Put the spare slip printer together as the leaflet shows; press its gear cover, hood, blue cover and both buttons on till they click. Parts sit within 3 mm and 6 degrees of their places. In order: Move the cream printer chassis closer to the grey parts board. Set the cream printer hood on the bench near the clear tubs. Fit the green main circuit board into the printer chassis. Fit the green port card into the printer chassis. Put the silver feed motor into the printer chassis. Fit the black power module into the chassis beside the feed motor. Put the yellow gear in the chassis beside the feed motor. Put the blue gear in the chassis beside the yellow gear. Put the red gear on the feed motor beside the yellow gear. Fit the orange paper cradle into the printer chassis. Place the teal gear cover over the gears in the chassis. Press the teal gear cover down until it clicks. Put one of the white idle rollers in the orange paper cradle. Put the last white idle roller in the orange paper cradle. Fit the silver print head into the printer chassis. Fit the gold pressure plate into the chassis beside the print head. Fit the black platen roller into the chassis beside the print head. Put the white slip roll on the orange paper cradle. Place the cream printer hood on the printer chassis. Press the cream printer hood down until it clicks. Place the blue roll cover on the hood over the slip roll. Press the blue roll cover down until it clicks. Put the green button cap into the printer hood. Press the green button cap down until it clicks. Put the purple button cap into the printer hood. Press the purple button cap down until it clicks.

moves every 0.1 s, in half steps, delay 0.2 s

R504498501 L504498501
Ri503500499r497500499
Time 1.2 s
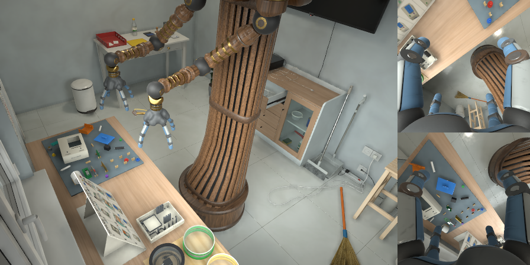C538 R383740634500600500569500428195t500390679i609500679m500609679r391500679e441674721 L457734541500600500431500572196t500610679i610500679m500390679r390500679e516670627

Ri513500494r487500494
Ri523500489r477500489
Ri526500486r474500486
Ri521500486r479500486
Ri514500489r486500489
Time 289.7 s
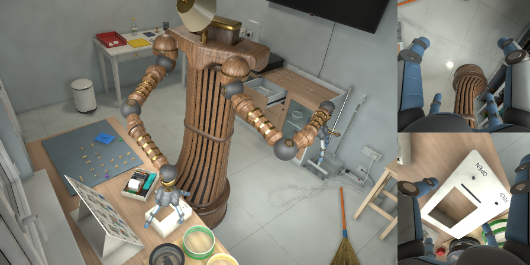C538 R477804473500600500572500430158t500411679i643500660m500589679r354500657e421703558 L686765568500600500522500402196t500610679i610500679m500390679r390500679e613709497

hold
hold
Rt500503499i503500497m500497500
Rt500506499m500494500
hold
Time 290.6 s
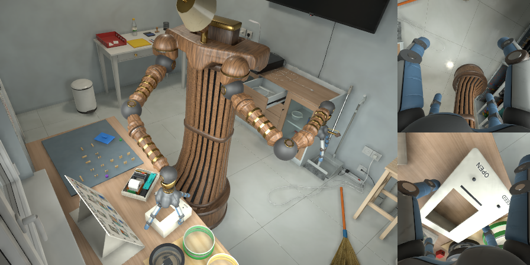C538 R477806474500600500572500430148t500416678i642500661m500584678r354500657e422703557 L686765568500600500522500402196t500610679i610500679m500390679r390500679e613709497

Rt500511501i498500501m500484500r506500505
Rt500513500i494500505m500480499r508500506
Ri493500505r508500506
Rt500515500i495500504m500479499r508500506
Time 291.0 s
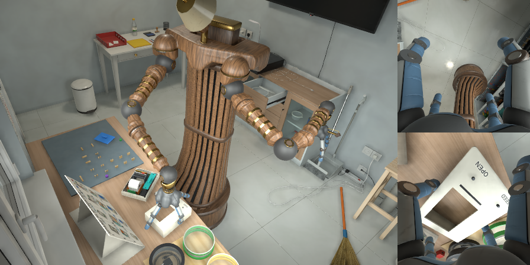C538 R477806474500600500572500430145t500416679i638500664m500580679r358500661e422703557 L686765568500600500522500402196t500610679i610500679m500390679r390500679e613709497

R500492502i496500503r508500505
R500486502i494500504r508500505
R500480502i497500502r508500505
R499476504r508500505
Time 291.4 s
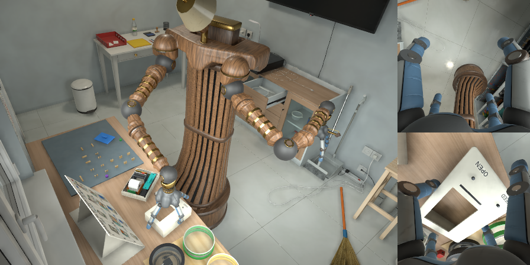C538 R477805473500600500572500430144t500416679i631500670m500580679r370500669e422703557 L686765568500600500522500402196t500610679i610500679m500390679r390500679e613709497

R499476504i498500501r508500504
R499480504r508500504
R500488502i497500501r507500504
Ri497500502
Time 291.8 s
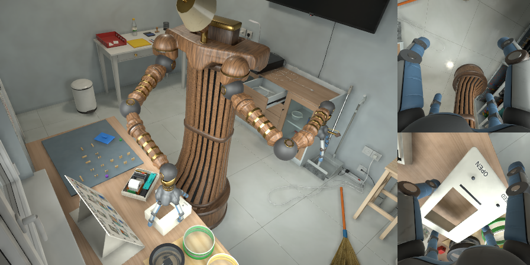C538 R477801474500600500572500430144t500416679i628500672m500580679r378500673e421701558 L686765568500600500522500402196t500610679i610500679m500390679r390500679e613709497

Ri496500502r504500502
Ri495500502r502500501
R499494504i498500501
R499486504i497500501
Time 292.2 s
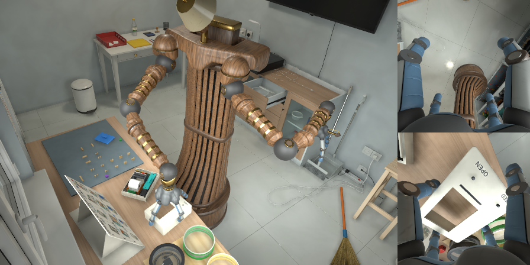C538 R477800473500600500572500430144t500416679i623500674m500580679r384500677e421701558 L686765568500600500522500402196t500610679i610500679m500390679r390500679e613709497

R497476504i496500502
R492464511500498500500
R487456520500496500500i496500501e479472503
R473452534500492500500e458468514
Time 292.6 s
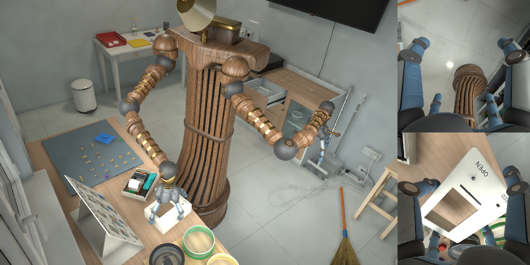C538 R476797474500600500572500431144t500416679i619500676m500580679r384500677e420699558 L686765568500600500522500402196t500610679i610500679m500390679r390500679e613709497

R461452547502488500500e444470522
R451460558502486498500e433474531
R448470563502484498500e432478535
R448476565502484500500e436482537
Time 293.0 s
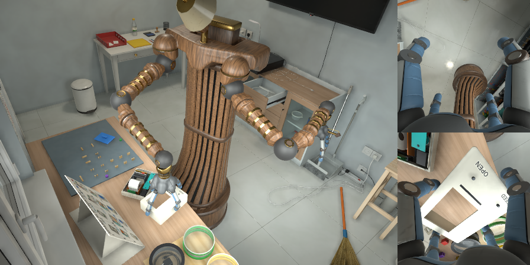C538 R468786484500600500578500437144t500416679i615500677m500580679r384500677e405691564 L686765568499600500522500402196t500610679i610500679m500390679r390500679e613709497

R448482567502482500500e440486538
R446488567502482498500e437488545
R444490567502484498500e441490546
R444492567502484500500e445488546
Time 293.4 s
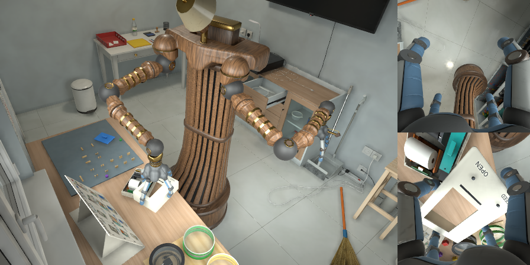C538 R458783496500600500585500447144t500416679i616500677m500580679r384500677e393687571 L686765568499600500522500402196t500610679i610500679m500390679r390500679e613709497

R445496569502482500500e449490547
R445496569504484501500e450490549
R446496567504484501500e452490552
R451500561502484500500e459496549
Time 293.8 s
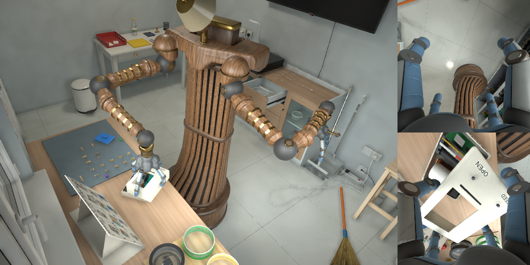C538 R446782511500600500591500458144t500416679i616500677m500580679r384500677e379684583 L686765568499600500522500402196t500610679i610500679m500390679r390500679e613709497

R456500554502486500500e465498543
R465504543502490500500e472498536
R475506531502494500500e482500524
R487512518502496500500e493506509
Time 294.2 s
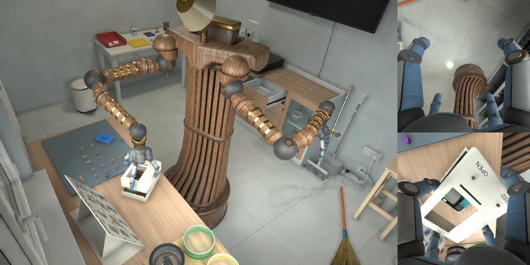C538 R434782525500600501595501470144t500416679i616500677m500580679r384500677e367682597 L686765568500600500522500402196t500610679i610500679m500390679r390500679e613709498

R495514507e500508500
R499508504
hold
hold
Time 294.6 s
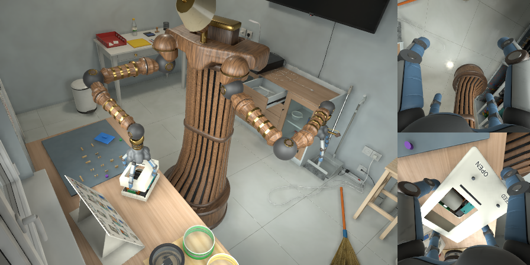C538 R433785527500600502596501471144t500416679i616500677m500580679r384500677e366683599 L686765568500600500522500402196t500610679i610500679m500390679r390500679e613709497

R500500502
R500506502498500498500
R500514502
R497522504
R499530504
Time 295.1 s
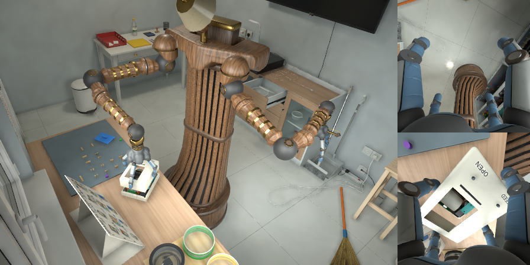C538 R433787527501600502596500471144t500416679i616500677m500580679r384500677e365685599 L686765568500600500522500402196t500610679i610500679m500390679r390500679e613709497

R502536502
R502532502e507518491
R500524502e507510491
R497514504
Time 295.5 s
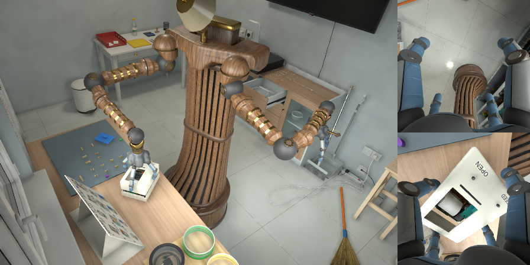C538 R433793527501600502596500471144t500416679i616500677m500580679r384500677e366689599 L686765568500600500522500402196t500610679i610500679m500390679r390500679e613709497

R499506504
R500502502
R500502502
hold
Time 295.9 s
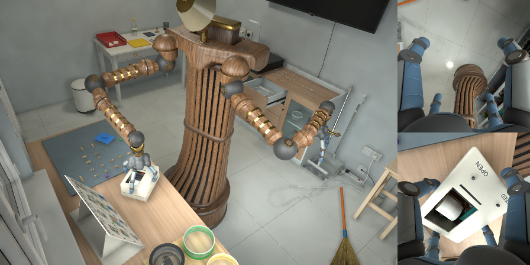C538 R433797527501600502596500471144t500416679i616500677m500580679r384500677e366691598 L686765568500600500522500402196t500610679i610500679m500390679r390500679e613709497

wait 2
Rt500507500m500489500
Rt500499500m500499500
Rm500501500
Rt500499500m500502500
Rt500499500m500502500
Rt500497500i502500499m500503500r498500499
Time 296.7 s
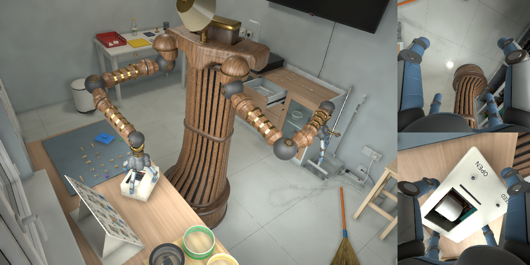C538 R433798527501600501596500471149t500414679i616500677m500582679r384500677e366691598 L686765568500600500522500402196t500610679i610500679m500390679r390500679e613709497

Rt500496501m500504500
Rt500495500i510500495m500506500r490500495
Rt500495500i519500490m500509500r481500489
Rt500496499i518500490r480500488
R500492502i515500490r482500488
R500478502t500500499i512500491r488500491
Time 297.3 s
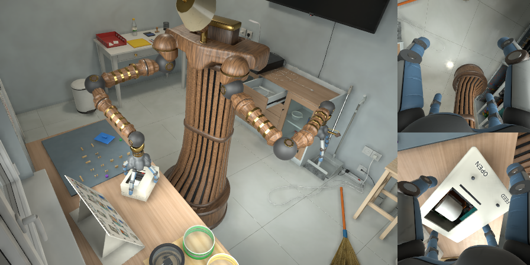C538 R433798527501600501596500471164t500407680i630500670m500590679r371500670e367691598 L686765568500600500522500402196t500610679i610500679m500390679r390500679e613709497

R499466504t500501500i509500493r493500494
R499464504
R499474504t500503500i502500498m500495500r498500498
R497486506498500502500t500509500m500489500
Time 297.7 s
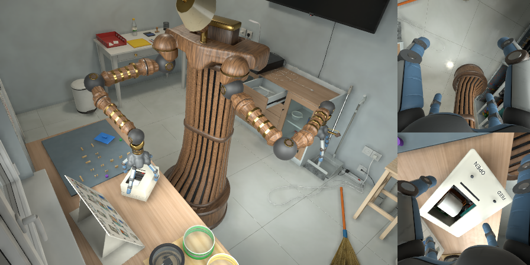C538 R433793527501600501596500471167t500407679i645500659m500593679r356500660e366689599 L686765568500600500522500402196t500610679i610500679m500390679r390500679e613709497

R497498506496500501500t500511500m500489500
Rt500509500m500489500
R500502502t500506500m500488500
R500502502t500504500m500488500
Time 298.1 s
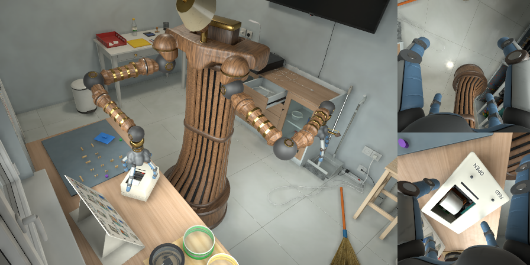C538 R432791527500600500596500471147t500416679i643500660m500583679r357500660e365687600 L686765568500600500522500402196t500610679i610500679m500390679r390500679e613709497

Rt500506500m500489500
Rt500507500m500495500
Rt500508500m500501500
Rt500505500
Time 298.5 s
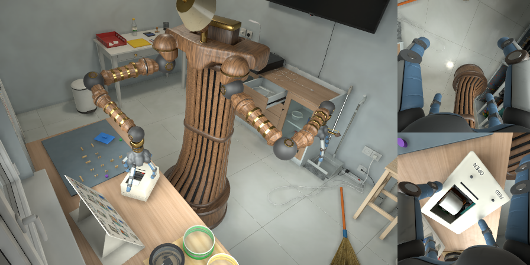C538 R433791527500600500596500471128t500425679i643500660m500572679r357500660e365687600 L686765568500600500522500402196t500610679i610500679m500390679r390500679e613709497

R497504504t500504500
R500510502t500505500
R500512502t500502500m500495500
R500516502t500507499i499500500m500488499r501500500
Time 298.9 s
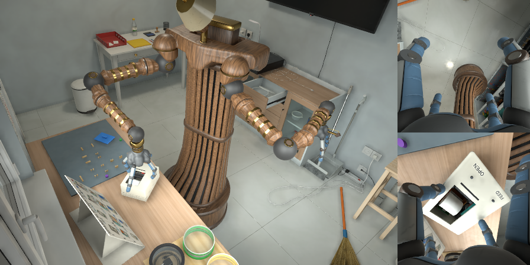C538 R432792527500600500596500471125t500430679i643500660m500574679r357500660e365688600 L686765568500600500522500402196t500610679i610500679m500390679r390500679e613709497

R500518502t500508499i497500503m500487499r503500503
R497520504t500509499i495500504m500486499r505500504
R497522504t500511499i496500503m500485499r504500503
Ri496500503m500483499r504500503
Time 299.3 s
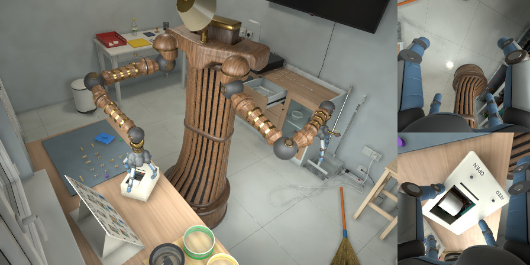C538 R433792527500600499596499471125t500429678i638500665m500573678r362500664e365689600 L686765568499600500522500402196t500610679i610500679m500390679r390500679e613709497

R497524504t500512499i494500504m500482499r506500504
Rt500513499i493500504m500481499r507500505
Rt500514499i493500505m499479499r507500505
Ri492500505r507500504
Ri492500505r504500502
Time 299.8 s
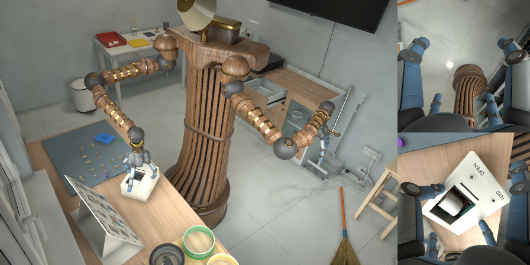C538 R433792527500600499596499471125t500429678i630500670m501573677r370500670e365689600 L686765568499600500522500402196t500610679i610500679m500390679r390500679e612709497

Ri496500502r503500502
R500500502500500500500i498500501r503500502
R498496502t500511499i505500497m499484500r499500499
R499494504t500503500i514500491m500493500r490500493
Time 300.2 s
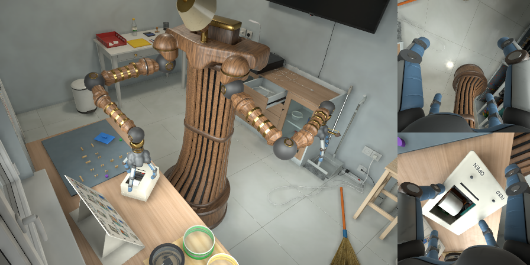C538 R433792527500600499596499471125t500429678i623500674m500573678r374500673e365689600 L686765568499600500522500402196t500610679i610500679m500390679r390500679e612709497

R497484506500500502500t500498500i520500486m499499500r482500487
R495472509t500497500i517500487m499500500r481500486
R479468531
R457474556500502500500t500503500i504500496m500497500e468472552
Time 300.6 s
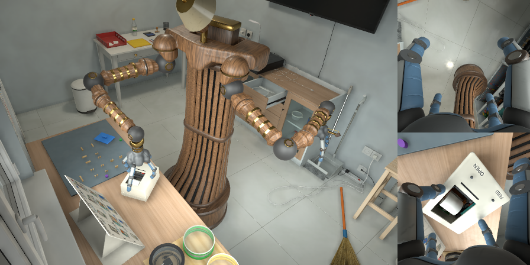C538 R432790527500600499596500471123t500429678i639500664m500572678r363500665e365688601 L686765568500600500522500402196t500610679i610500679m500390679r390500679e613709497

R438482578t500509500m500491500e459476575
R428490593502504498500t500512500m500488500e454478596
R425496598t500512500m500488500e456486607
R425498596500502500500t500511500m500488500e464484608
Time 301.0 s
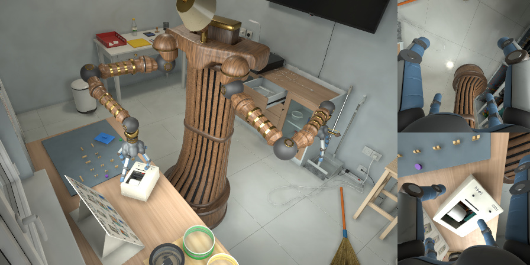C538 R420785544500600500595500469110t500435679i642500661m500565679r354500658e355681619 L686765568499600500522500402196t500610679i610500679m500390679r390500679e613709497

R425500596502504500500t500511500m500488500e470482611
R425500598502504500500t500511500m500488500e477480614
R425498598502504500500t500511500m500489500e485478615
R423498598502504500500t500511500m500489500e493478616
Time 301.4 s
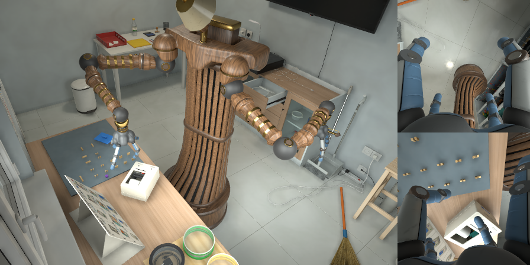C538 R405785562500600500594500467085t500448679i642500662m500553679r354500658e349678639 L686765568499600500522500402196t500610679i610500679m500390679r390500679e613709498

R423500598502504500500t500511500m500488500e498476621
R423500596500504500500t500504500m500496500e507472620
R425500596500504500500t500503499i503500497m500494498r501500501
R425502598502504500500t500501500i504500496m500499500r501500500
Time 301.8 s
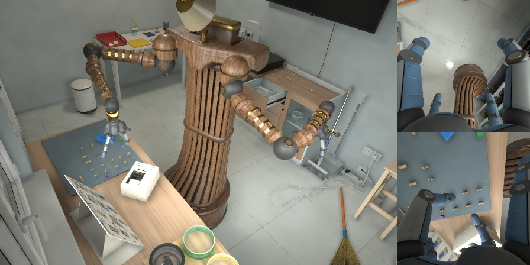C538 R388784584500600500593500465058t500462679i642500662m500539679r354500658e347673667 L686765568499600500522500402196t500610679i610500679m500390679r390500679e613709497

R423506598502504500500t500504501m500496501e527478603
R423512596t500503501r499500499e531478593
R425518596502504502500t500502499m500497499
R428526593t500501500m500498500
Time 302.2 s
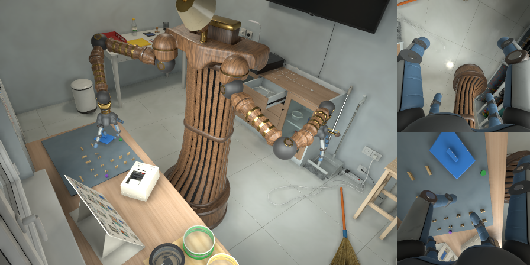C538 R371786606500600500593500462052t500465679i641500662m500537679r359500662e352668694 L686765568499600500522500402196t500610679i610500679m500390679r390500679e613709497

R438540582500504500500r496500496
R450552565
R470552540e506522517
R489540517r496500496e497520495
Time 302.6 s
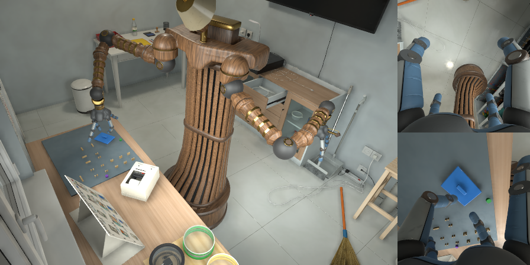C538 R355795626501600500592499460048t500466679i641500662m500534679r357500660e361670715 L686765568499600500522500402196t500610679i610500679m500390679r390500679e613709497

R500522502502500502500e495518493
Re497508495
hold
hold
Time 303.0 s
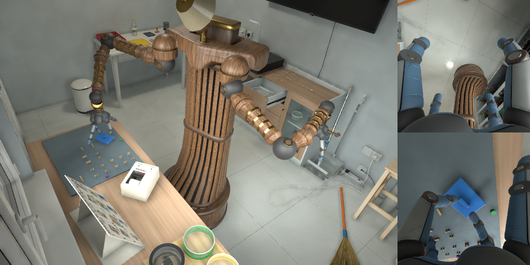C538 R354801628500600501591500460048t500466679i641500662m500534679r357500661e360673715 L686765568500600500522500402196t500610679i610500679m500390679r390500679e613709497

hold
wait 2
R500500500
hold
hold
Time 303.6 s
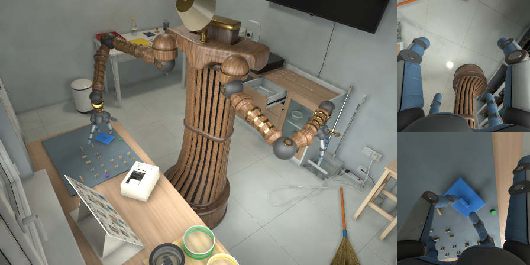C538 R354800628500600501591500460048t500466679i641500662m500534679r357500661e360673714 L686765568500600500522500402196t500610679i610500679m500390679r390500679e613709497

R502508502
R502520502498502500500
R502528502
R502528502
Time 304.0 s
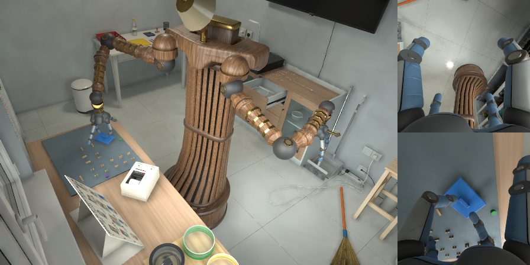C538 R354802628500600501591500459048t500466679i641500662m500534679r357500661e360674714 L686765568500600500522500402196t500610679i610500679m500390679r390500679e613709497

R502522500
R502514500
R502506502
hold
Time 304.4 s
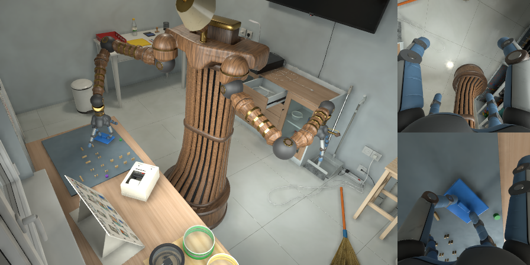C538 R354808628500600500591500459048t500466679i641500662m500534679r357500661e360678714 L686765568500600500522500402196t500610679i610500679m500390679r390500679e613709497

hold
Rt500505500m500495500r497500497
hold
Rt500506500m500494500
Rt500506500m500494500
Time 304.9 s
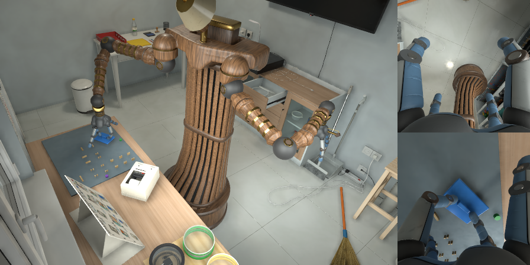C538 R354808628500600500591500459047t500467679i641500662m500533679r358500661e360679714 L686765568500600500522500402196t500610679i610500679m500390679r390500679e613709497

Rt500506500m500494500
Rt500502498m500497498
Rt500505497i503500497m500492496r498500498
Rt500508495i499500501m500488494r502500502
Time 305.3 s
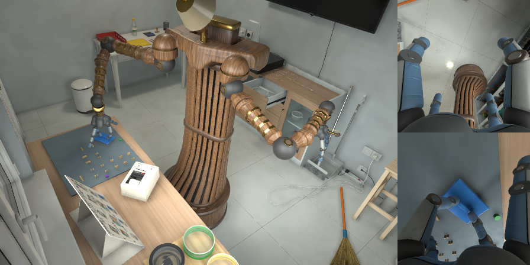C538 R354807628500600500591500459037t500472680i641500662m500529680r359500662e360679714 L686765568500600500522500402196t500610679i610500679m500390679r390500679e612709497

Ri495500504m500489495r506500505
Ri494500505r507500505
R500498502i493500505r508500505
R500492502
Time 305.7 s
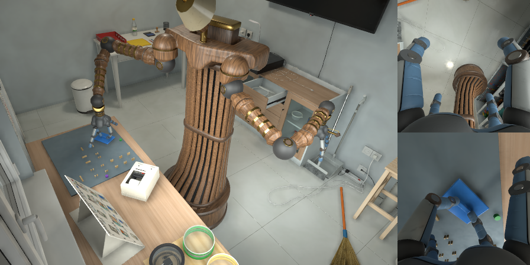C538 R354808628500600500591500459035t500473679i637500665m500528679r362500665e360679714 L686765568500600500522500402196t500610679i610500679m500390679r390500679e612709497

R500486502i496500502r508500505
R502480502r508500505
R502478502r508500505
R502482502i504500497r506500503
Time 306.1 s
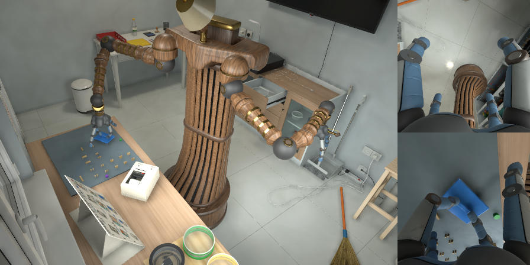C538 R354805628500600500591500459035t500473679i625500673m500528679r374500672e360677715 L686765568500600500522500402196t500610679i610500679m500390679r390500679e613709497

R500488502
Rr504500502
Rr504500502
hold
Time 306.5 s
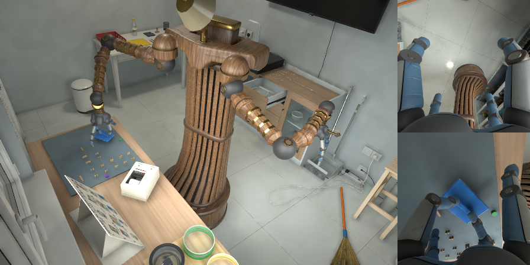C538 R354803628500600500591500459035t500473679i623500675m500528679r380500675e360675715 L686765568500600500522500402196t500610679i610500679m500390679r390500679e613709497

hold
R502488500
R504474499e501480496
R507460491500504500500e499470492
R515452480500510500500e497470490
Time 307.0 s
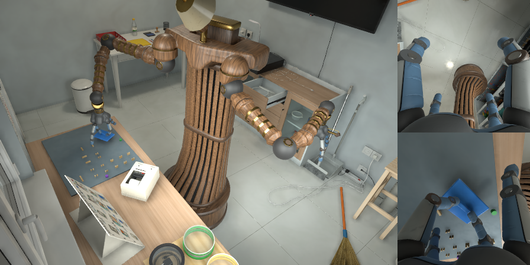C538 R354801628500600500591500459035t500473679i623500675m500528679r383500677e360675715 L686765568500600500522500402196t500610679i610500679m500390679r390500679e613709497

R530450462500516500500e491478478
R538454445500520500500e483484465
R546464436500526500500e477498450
R551474431500528500500e473506437
